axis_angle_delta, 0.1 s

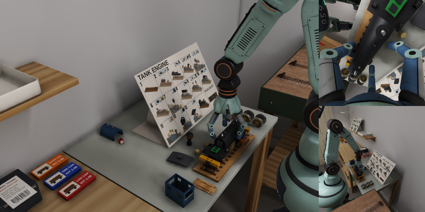R 248 -76 87, -4 0 -100, 93 -37 -4, 82, tips 0 -50 147, 42 24 146, -42 24 147. Base. Camera 222 840 744, 24 -82 -52, -96 -26 -3

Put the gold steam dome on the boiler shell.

position: 0.0 0.0 1.7; gripper: 8.2; thumb: 0.0 -0.1 0.0; index: 0.1 0.0 0.0; middle: -0.1 0.0 0.0
